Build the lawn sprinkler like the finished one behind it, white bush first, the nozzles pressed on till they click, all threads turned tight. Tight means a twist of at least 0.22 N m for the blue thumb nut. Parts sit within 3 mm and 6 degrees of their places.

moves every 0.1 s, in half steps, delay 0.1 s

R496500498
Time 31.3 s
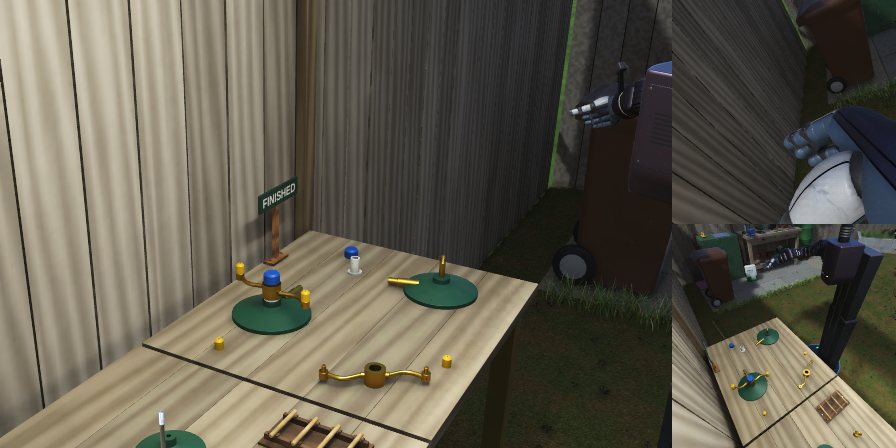C522 R643619716419540544554522581081t513490603i518589604m503590605r489590602l476588586e730612673

B500502504
B502507514
R496498498 B503514528
B505520541
B506526553
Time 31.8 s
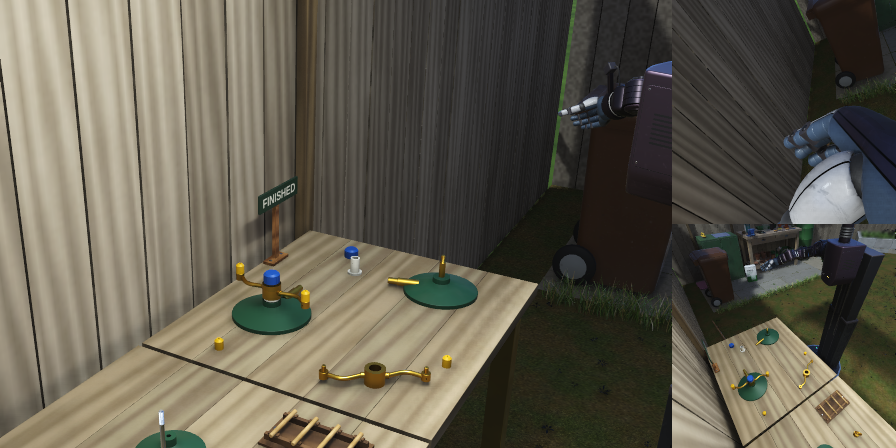C522 R633619713417540539550522584081t513490603i518589604m503590605r489590602l476588586e723612674

B507531563
B507535570
B507537574
B507538576
B507538576
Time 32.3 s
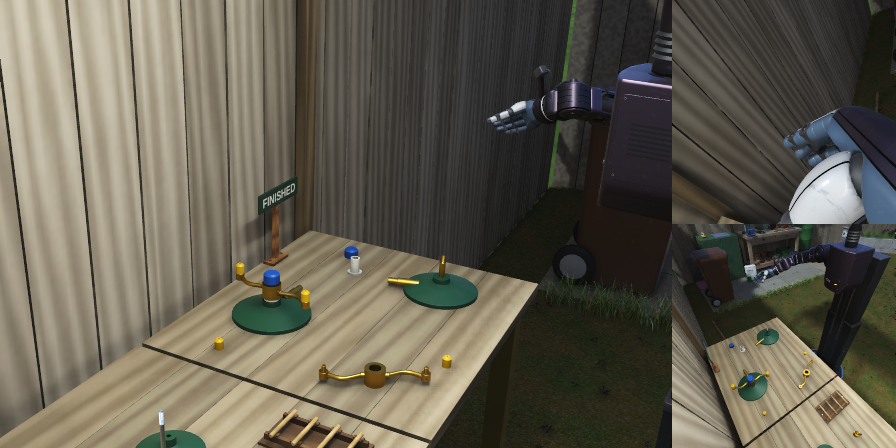C522 R585619692410540517528522594081t513490603i518589604m503590605r489590602l476588586e685612677

B507536572
B506532564
B505527555
B505521545
B504515532
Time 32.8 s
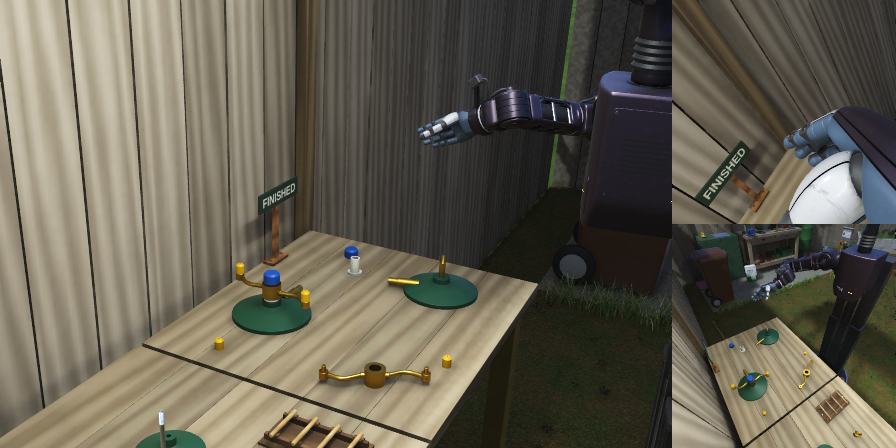C522 R545619660408540495505522598081t513490603i518589604m503590605r489590602l476588586e645612669

B502509518
hold
hold
hold
hold
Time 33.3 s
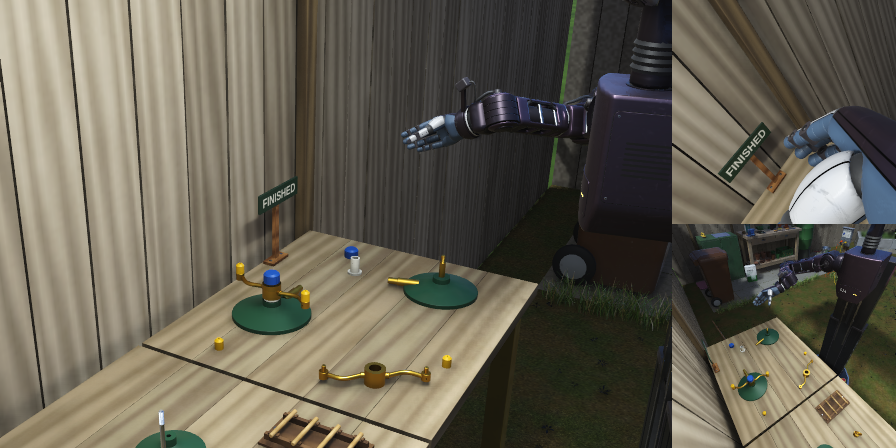C522 R539619654409540491500522598081t513490603i518589604m503590605r489590602l476588586e636611666

hold
hold
Ri499500500m500496500r500499500
Ri498500500m500476497r500485501l500495502
Ri496500500m501455480r501459492l503472506
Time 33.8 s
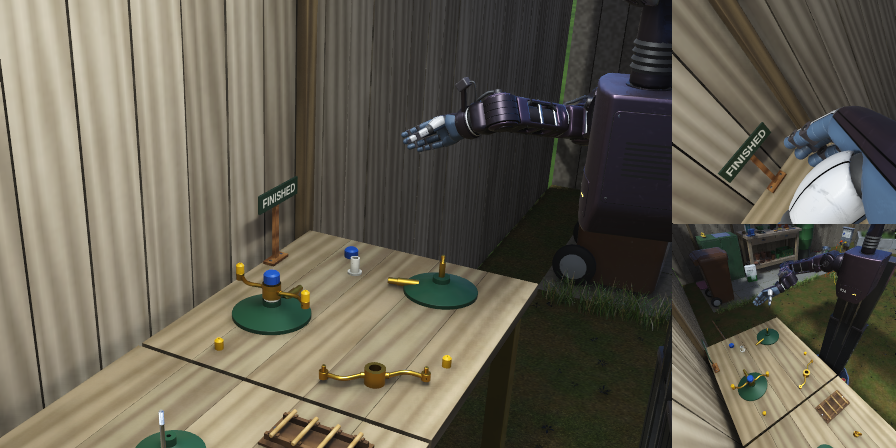C522 R539619653409540491500522598081t513490603i517589604m503587605r489589602l476588586e636612666

Ri496500500m502455466r502447467l506450491
Rm501473462r502463457l506452467
Rr501485466l501474462
Rm500499491l501495475
Rm500500497r500499494l501502490
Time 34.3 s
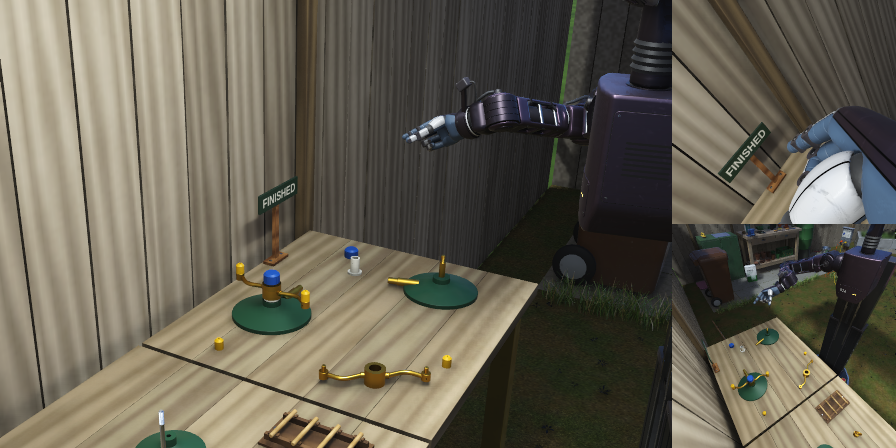C522 R539619653409540491500522598060t513489603i513588604m505537564r491534561l482531556e636612666

R498502499t500504501i500496501r500500496l501501496
R498516508501500498500t500512501i500488501
R494534520503500495500t500514501i500488501
R491554534505500491500t500513500i500491499
R490568544506500489500t500511500i500492499e514498499
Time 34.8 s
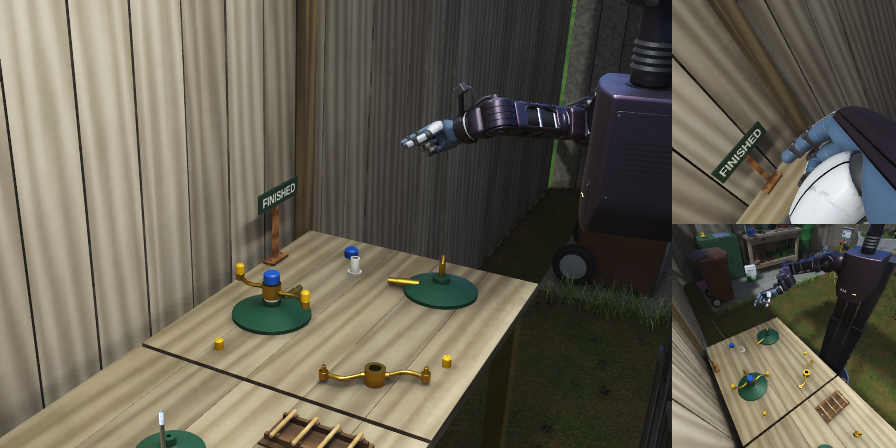C522 R539623656410542492500521598041t513502605i513575606m505537562r491533556l482533550e637612666

R491580552508500486500t500506500i500496500e511502497
R490584556507500483500t501526496i501476496m500500498r500501498l500500498
R489588555508498481500t500506500i500493500m500499500r500501500l500500499
R487590554509498480500t502528492i503472492m500500498r500501498l500500499
R486590552511500479500t499490501i499510501m500500501r500500501l500500501
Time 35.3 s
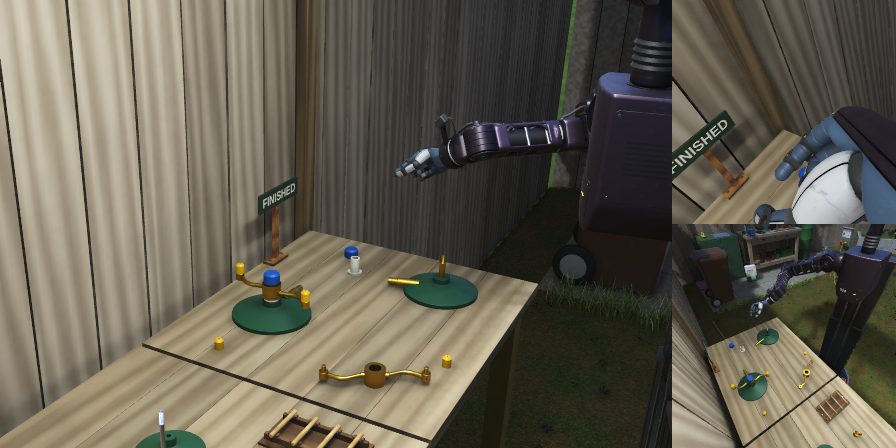C522 R536645671416554493502515599013t513521604i513558604m505536562r491534555l482533549e638615664

R484590551511500479500
R484592546509500480500e467536485
R484596543509500480500e461538484
R481596540510500481500e457542479
R479598534509498482500
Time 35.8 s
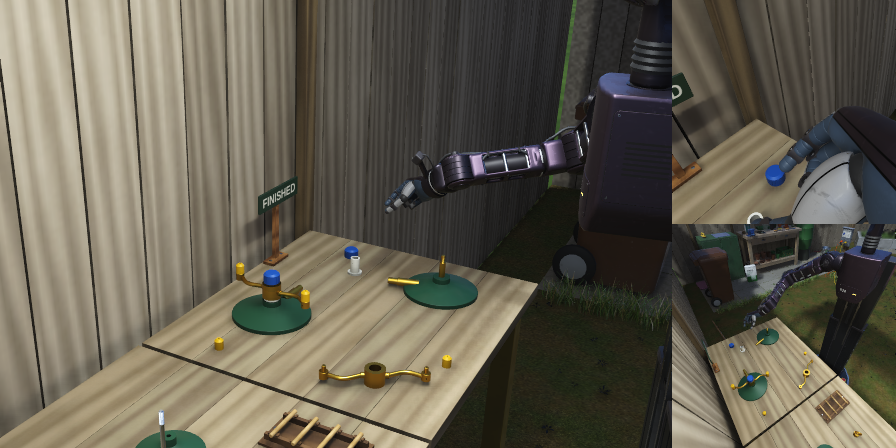C522 R533670684428569498503506600026t512513604i512566605m505537562r491534556l482533550e631625660

R479592527508498484500
R478586520507500488500
R476570512505502491500
R475552505503502495500
R482526500
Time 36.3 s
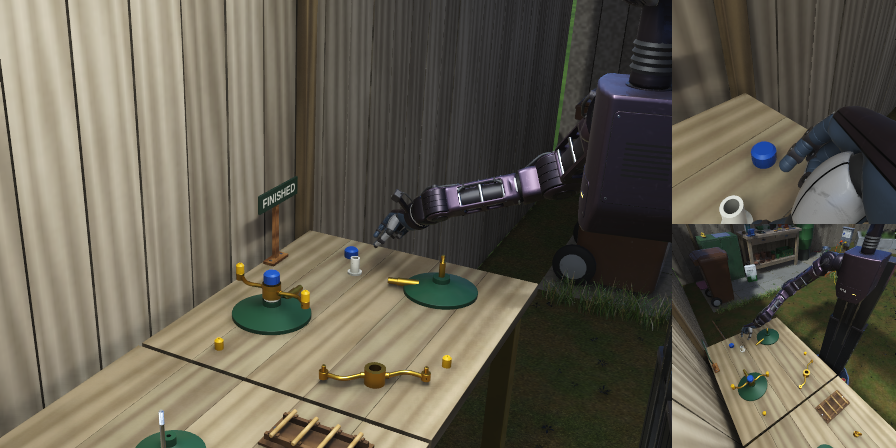C522 R527692690436577501502500600027t512512604i512567605m505537562r491534556l482533550e618636652

R495508497501500498500
hold
hold
hold
hold
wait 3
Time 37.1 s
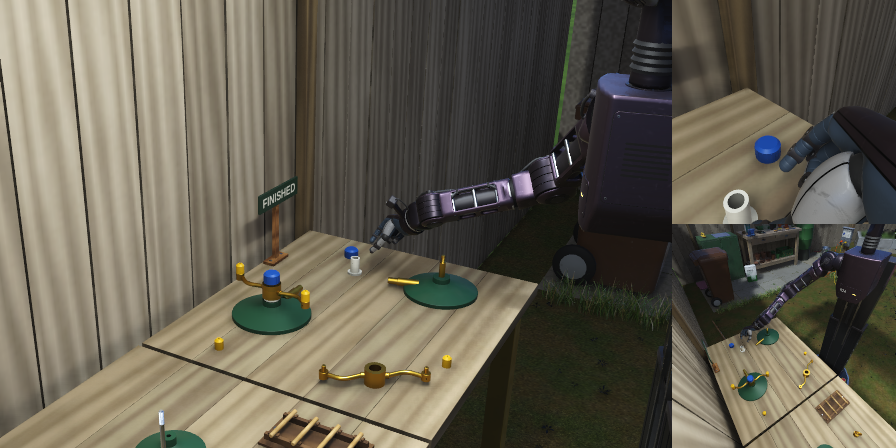C522 R526694690437577502502500600027t512512604i512567605m505537562r491534556l482533550e615638650

R492508498
R482520500
R473530499
R470532500
R470532500
R475528500t500506500i500495500
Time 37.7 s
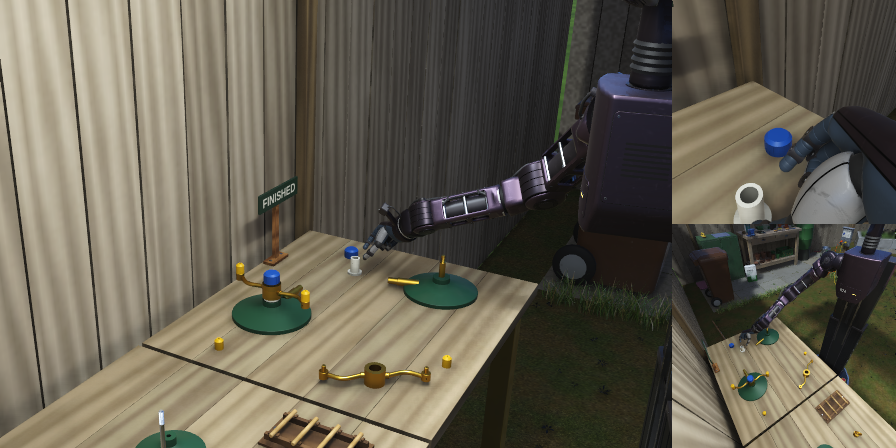C522 R521700690437577502502500600027t512512604i512567605m505537562r491534556l482533550e607640646

R480524499
R485518499499500502500i500495500
R492510498t500504500i500495500
Rt500504500
Rt500501500i500499500
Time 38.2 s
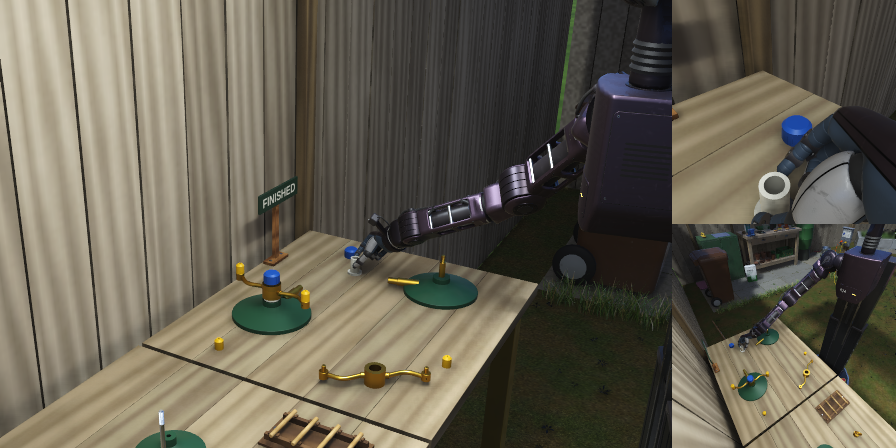C522 R516705691436577501502500600018t512518604i513561605m505537562r491534556l482533550e597640640

Rt501506499i501494499m500500499r500500499l500500499
Rt500504500i500496500m500500501r501500500l501500500
Rm500500501r501500500
Rt500503501i500497501m500500501r500500501
Rt500504500i500496500r499500500
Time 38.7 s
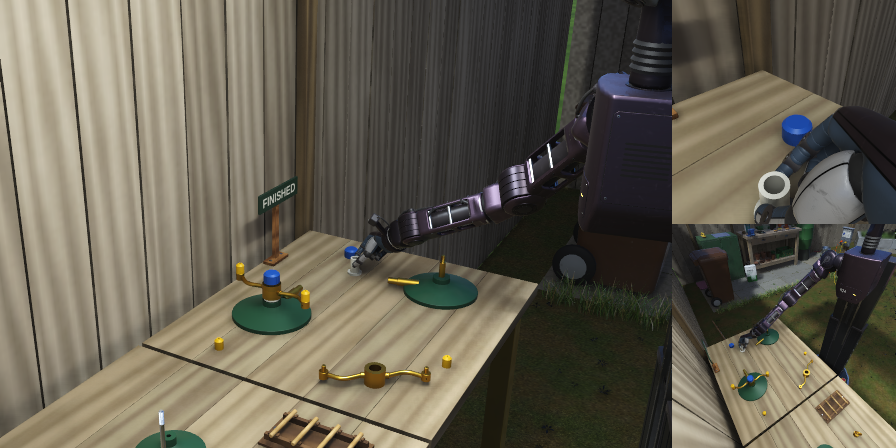C522 R516705691436577501502500600011t513523604i513556605m505536562r492534555l483533550e597640640

Rt500502499i500498499
Rt501508497i501492497m500500498r500500498l500500499
Rt501514495i502487495m500500497r500500497l500500498
Rt501516495i502485495
Rm500500497r500500498l500500498
Rm500500497r500500498l501500498
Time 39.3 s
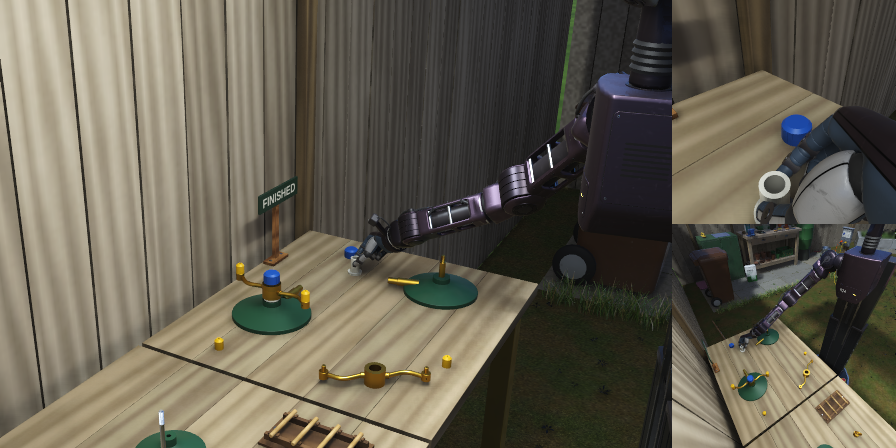C522 R516705691436577501502500600008t513525604i513554605m505536560r492534553l482533548e597640640

Rr500500498
Rm500500497r500500498l500500498
hold
R499486497m500500498r500500498l500500498
R496466498m500500498r500500498
R502452483e539490530
R513444459
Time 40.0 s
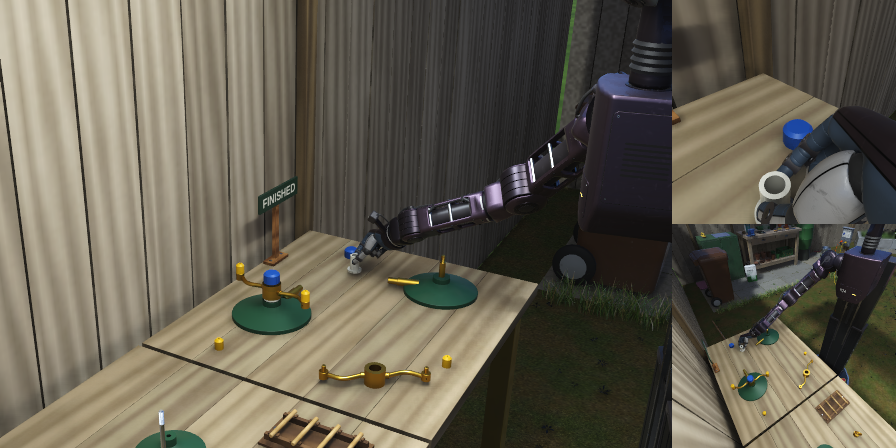C522 R516703691436577501502500600008t512525604i513554605m505537555r492533549l482533545e599640642

R529442436500498500500m500501499r500501499l500501499
R547440430500496500500
R564444432500494500500
R575448440500494500500e590474535
R582452449498494499500r500501499l500501499e588462535
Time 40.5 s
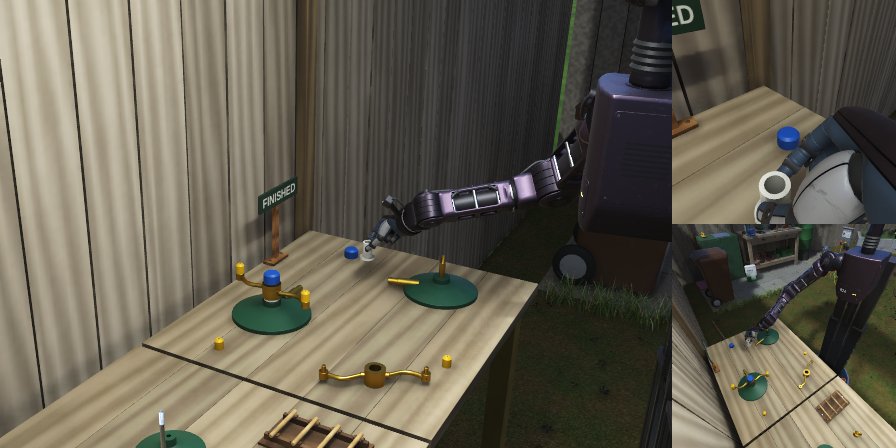C522 R524688677436577500500500600008t512525604i513554605m505538553r492534548l482534543e618639649

R590456455498494499500e586454535
R594462464e584444534
R600468474500496500500e581430534
R600478487500496500500e573420532
R592490502500496500500e565418528
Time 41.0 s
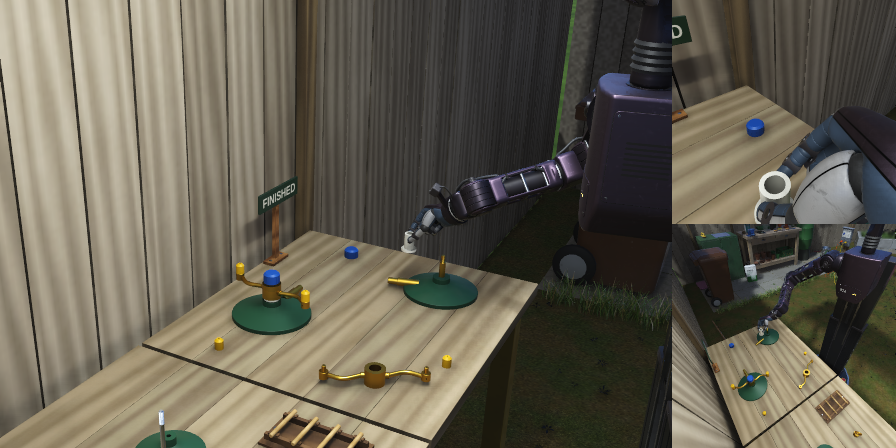C522 R548678667437577497496501600008t512525604i513554605m505538553r492535547l482535543e640626658

R574502510500496500500e552440514
R549516515e540476497
R527520512e528500490
R511512506500500500500e513504493
Re504502497
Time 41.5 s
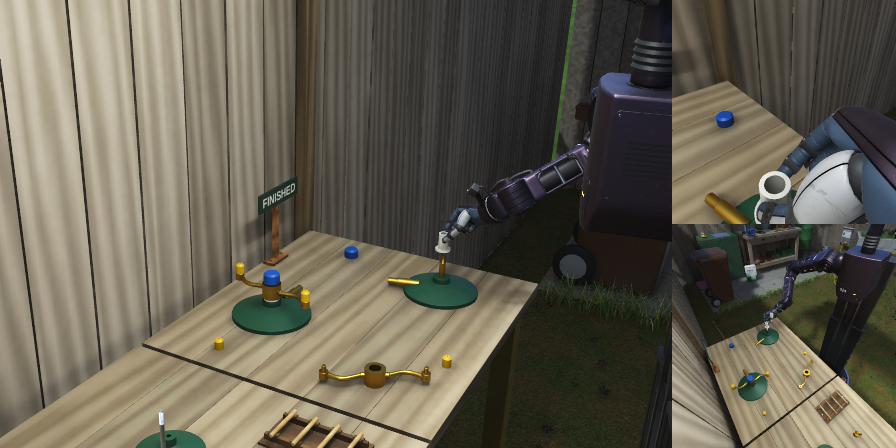C522 R565679669437577495494501600008t512525604i513554605m505538553r492535547l482535543e652615660

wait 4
R498500499
hold
hold
hold
R498504499
R497510501498500499500
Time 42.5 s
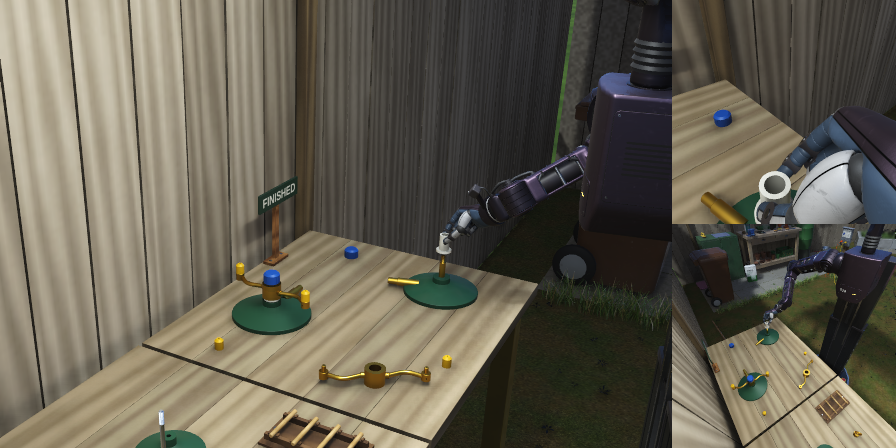C522 R565680669437577495494501600008t512525604i513554605m505538553r492535547l482535543e652615660

R497514501
R498514499
R499516497
R499518497
R500520500
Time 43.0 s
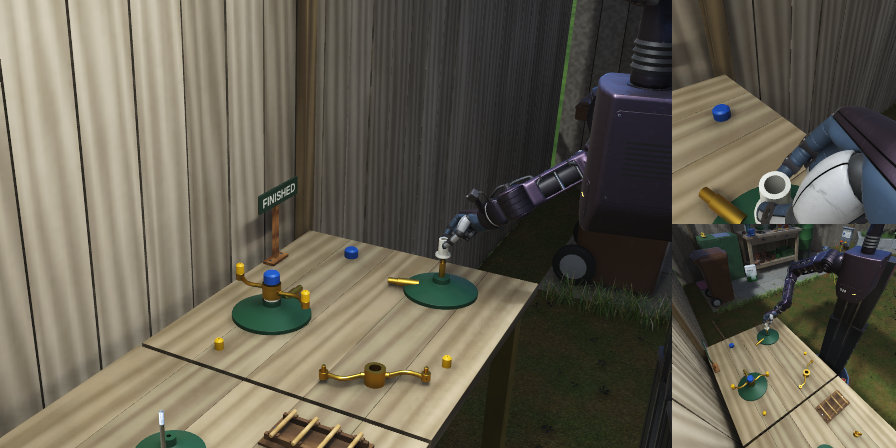C522 R565683669437577495494502600008t512525604i513554605m505538553r492535547l482535543e652618658

R500522500
R499526497
R499528497
R498528499
R499526497
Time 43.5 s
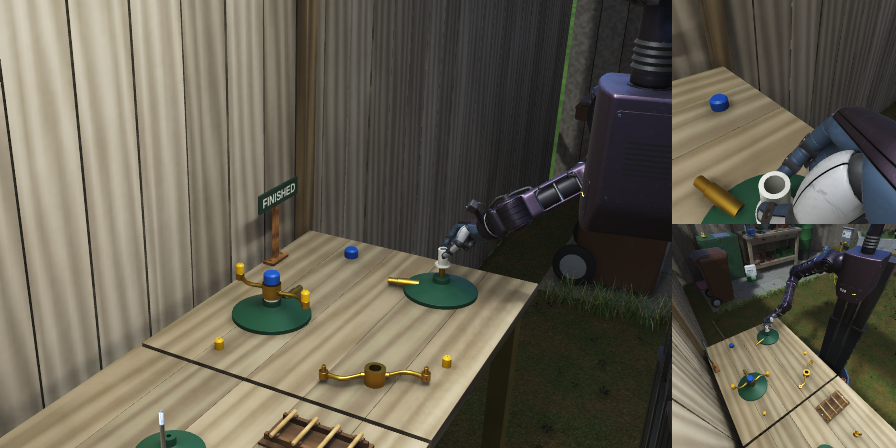C522 R565689670437577495494502600008t512525604i513554605m505538553r492535547l482535543e652623655

R499522497
R499520497
R498516499
R498510499
R498504499
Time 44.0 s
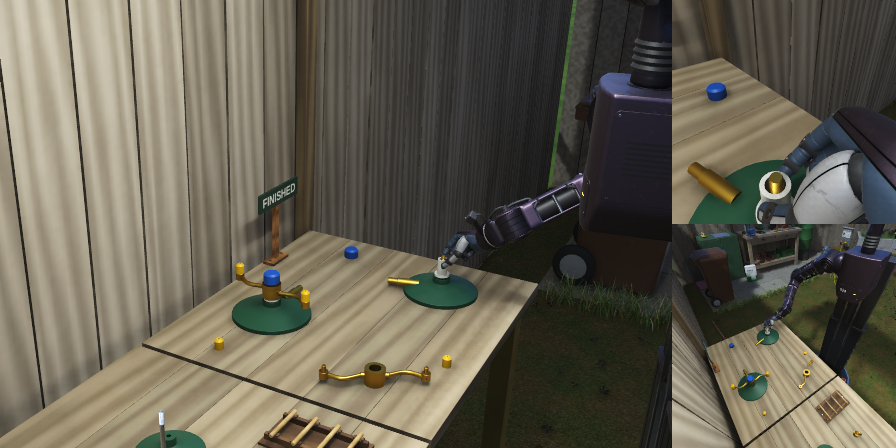C522 R565695669437577495494502600008t512525604i513554605m505538553r492535547l482535543e652628652

R499502497
hold
hold
hold
R498498499t501508498i501493498
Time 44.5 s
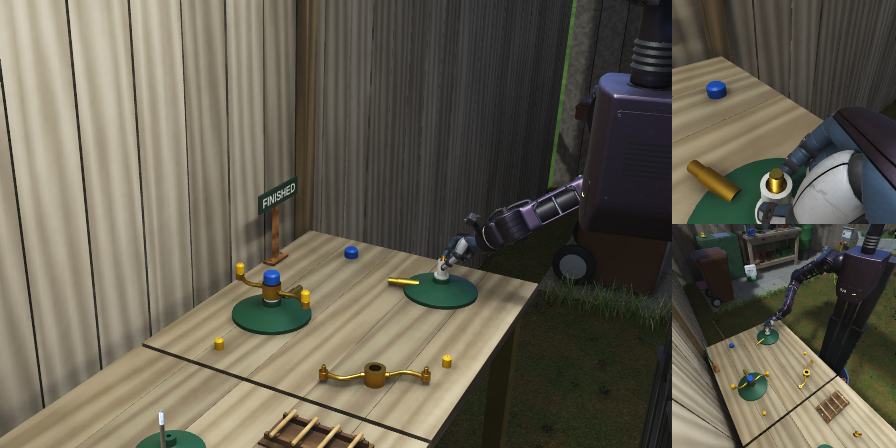C522 R565696669437577495494502600008t512525604i513554605m505538553r492535547l482535543e652629652

R498496499t499500500i500499500e498492508
R498494499t500498500i500502500
R499490497t500499500i500501500
R504474497t500498500i500502500
R506454494500498500500t500495500i500504500
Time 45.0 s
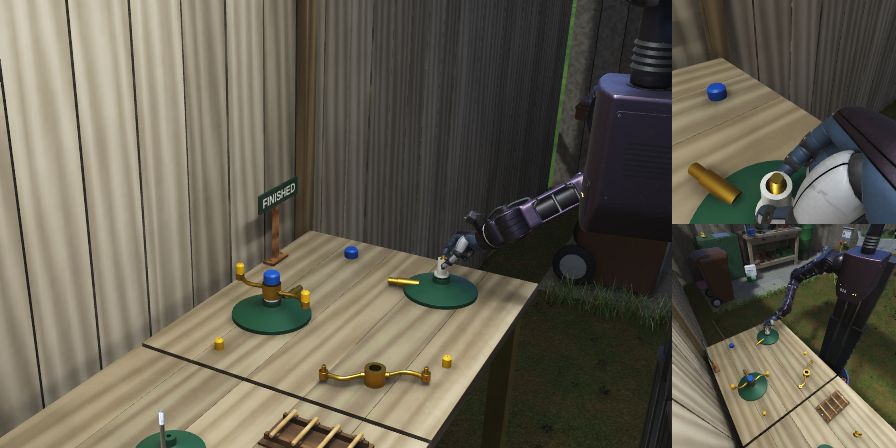C522 R565694669437577495494502600011t512523604i513556605m505538553r492535547l482535543e652627653

R494436477502486501500t501483500i500517500m500499504r500500501l500499501
R481432458502474501500t501483500m500500505r500499505l500498504e495440536
R469440443500466500500t501487500i500512500m500500505l500499503e484446534
R461454436500462500500m500500505l501499505e477462526
R458466434500460500500m500499504
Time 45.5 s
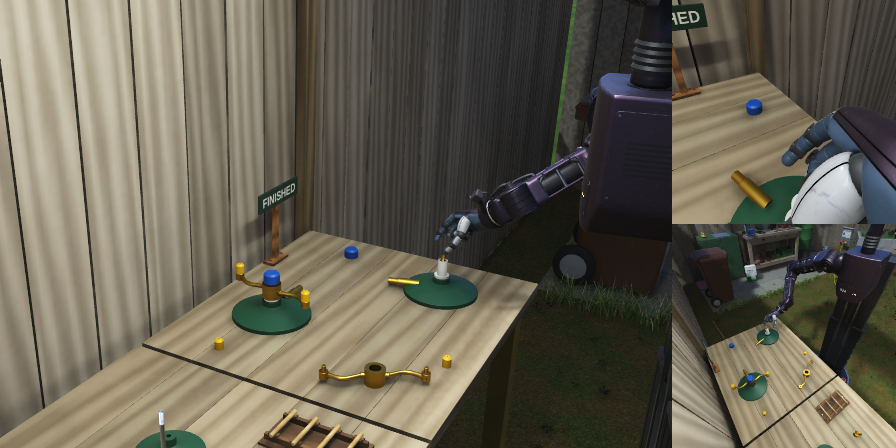C522 R561679660439577484475501597037t512506604i512573605m505537558r492534551l482534546e652615660

R459476437500460500500t500499500r500500502l500499503
R461482438500460500500
R461486441500460500500m500500501l500500501
R463490442500462500500r500500502
R462494443500462500500
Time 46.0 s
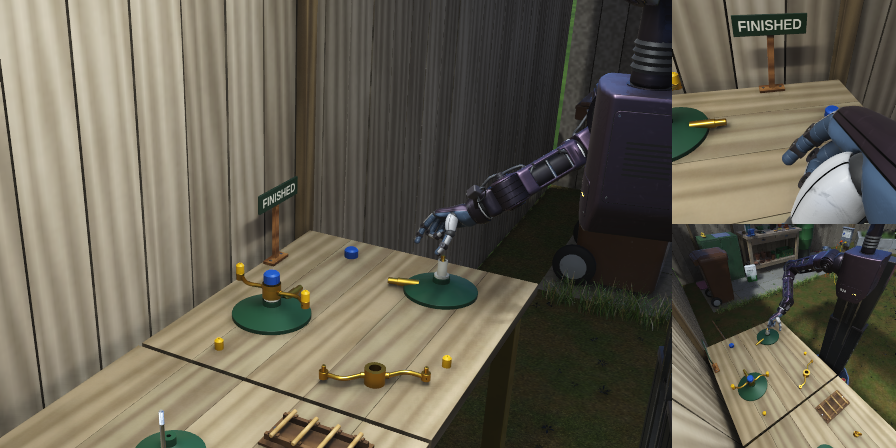C522 R552674644448577464444501583038t513504604i512574605m505536562r492534554l482533549e646613663

R464496444500460500500
R464498444500460500500
R463502446502460501500
R464502444502460501500
R466504445500460500500
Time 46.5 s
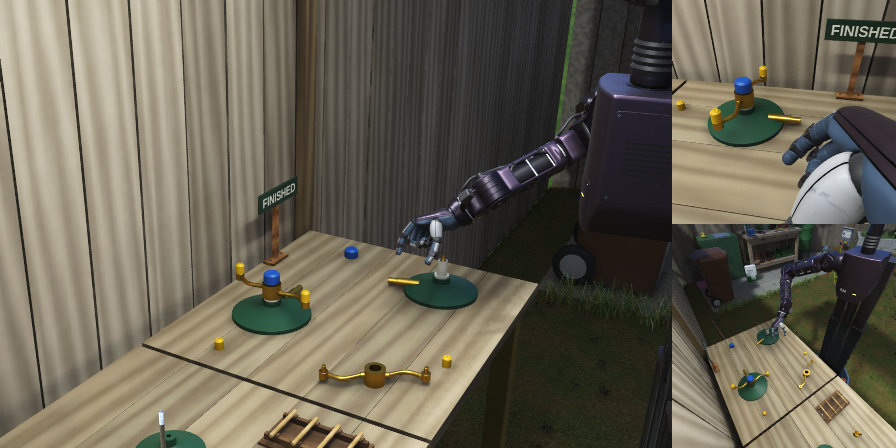C522 R543674630463578449419500558039t513504604i512574605m505536562r492534555l482533550e637616664

R466506445500462500500
R466508445500462500500
R465510443500460500500
R465512443501460498500
R465514443503460499500
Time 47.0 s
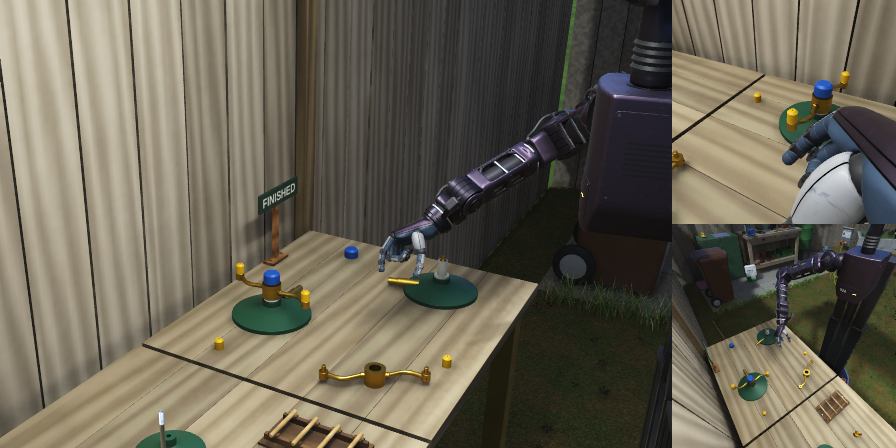C522 R535676616483578439404500527039t513504604i512574605m505536562r492534555l482533550e622618664

R468516442502460501500e401468495
R468518442500462500500e388456488
R474516452500470500500e399452485
R479514466503478499500e435482481
R485514474504482500500
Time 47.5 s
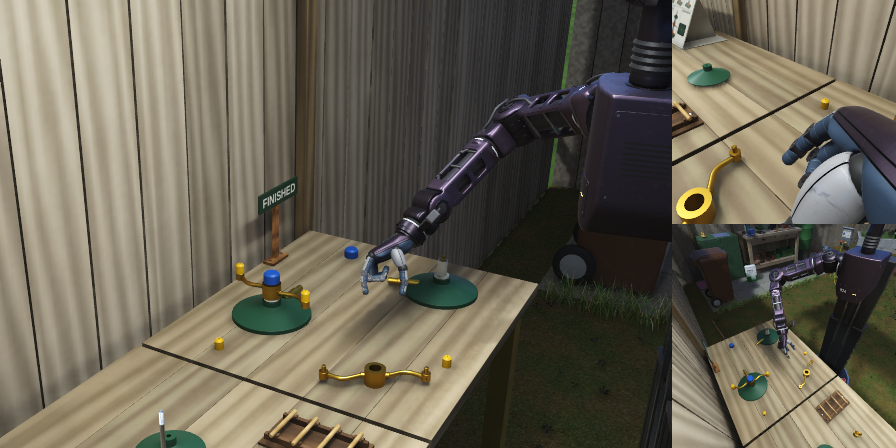C522 R527680602502578437400499497039t512504604i512574605m505536562r492534555l482533550e597610662

R487514468503480499500
R482522457500474500500
R475532441500466500500
R471546432500462500500
R473556431502464501500
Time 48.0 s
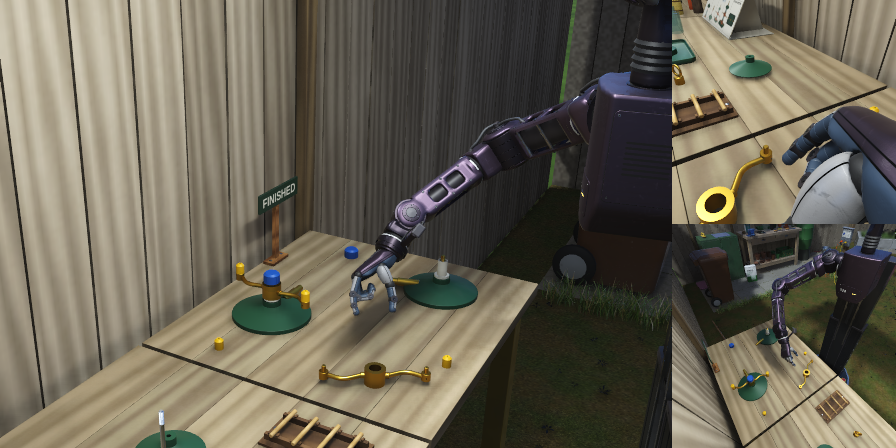C522 R522686592516578440404500474039t512504604i512574605m505536562r492534555l482533550e591621653

R485554442502472501500
R500546457502482501500
R506530476
R506514489500496500500
hold
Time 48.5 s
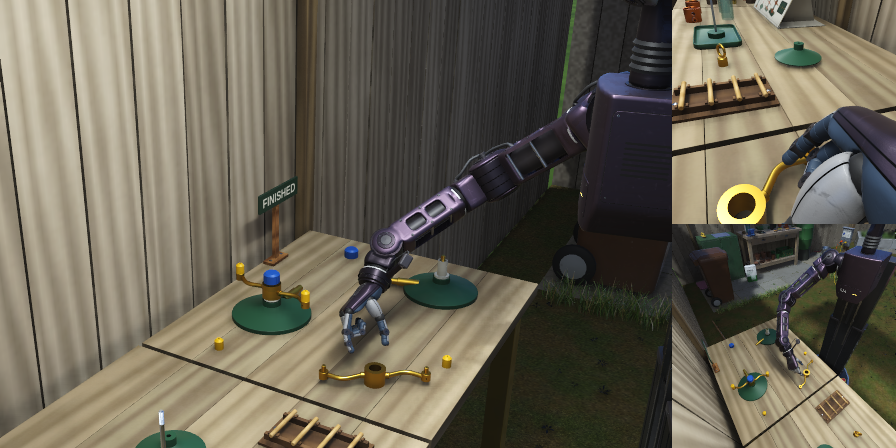C522 R520698581527579444410500457039t512504604i512574605m505536562r492534555l482533550e583632638

hold
R503510490
R509522482
R513532475502500501500
R513534475t500505500i500494500
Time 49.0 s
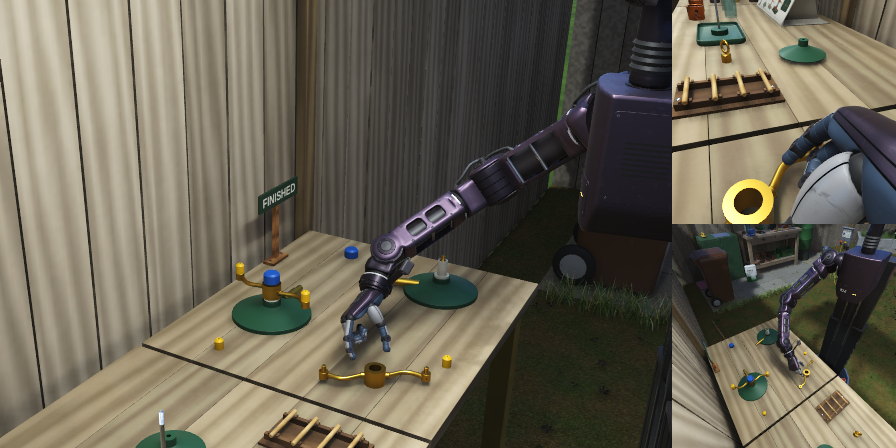C522 R521701579528578444410500456039t512504604i512574605m505536562r492534555l482533550e583634636

R511528479
R510522481t500505500i500494500e499508488
R506512489t500504500
Rt500501500
Rt501506500i501492500m500500499r500500499
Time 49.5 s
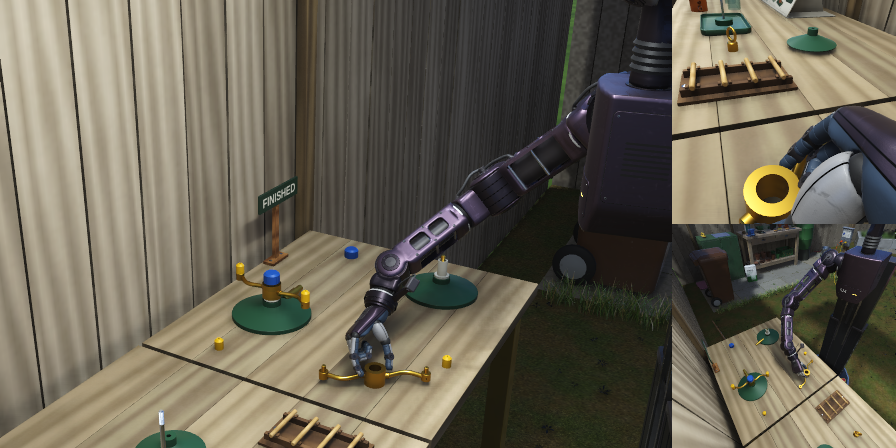C522 R523707575527579445410500456029t512510604i512567605m505536562r492534555l482533550e583637632

Rt500504500i500495500m500501500r499500500
Rt500504500i500495500
Rt499500500i500499500m500500501r500500501
Rt500509499i501491499m500500499r500500499
Rt501518497i502483496m500500497r500500497l500500498
Rt502523495i503478494l501500498
Rm500500497
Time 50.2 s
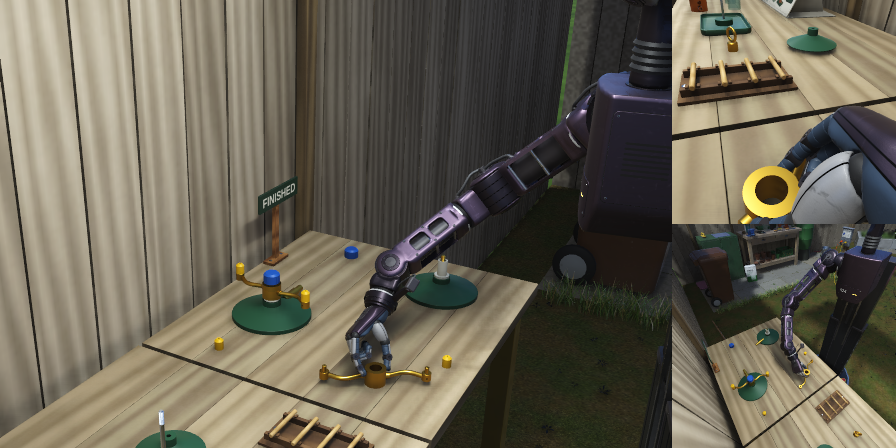C522 R523706575527579445410500456022t512514604i513562605m505537561r492534554l482533549e583637632

Rt502524494i503477493m500500497r500500498l501501498
Rt502523494r500500498
Rm500500497r500500498l500500498
hold
Rm500500498r500500498l500500498
R499488497m500500498
R496466498
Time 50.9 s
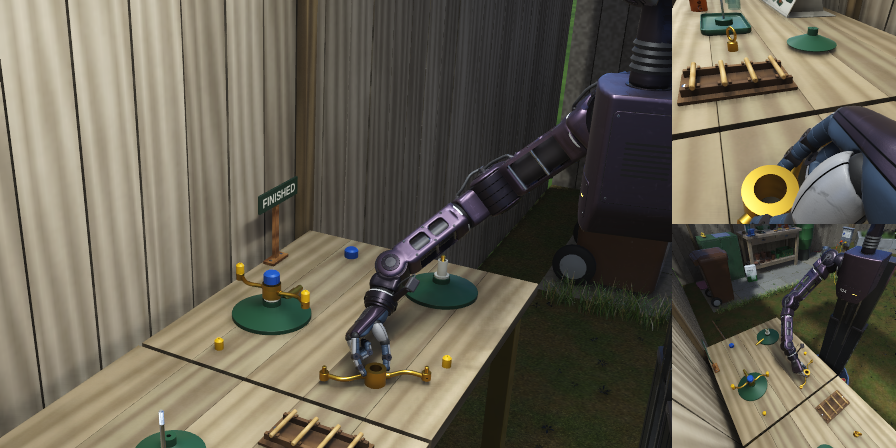C522 R523707575527579445410500456021t513515604i514561605m505537555r492534550l482533545e583637632

R500440509500508500500t503523494m500501498r500501498l500501499
R508422527502520501500
R519420542500528500500
R525428547500530500500e513412577
R526442545498528499500e501404562
